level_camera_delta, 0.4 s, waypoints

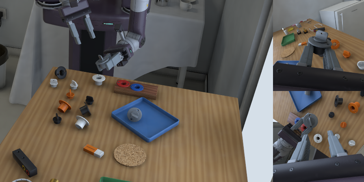R -115 608 1239, 41 89 -22, -83 26 -49, 44. L -40 695 1210, -48 10 -87, -76 45 47, 27. Camera 826, 6 55 84, 99 -11 0

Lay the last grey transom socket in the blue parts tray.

R492497500500500500500 L547508470523478489489
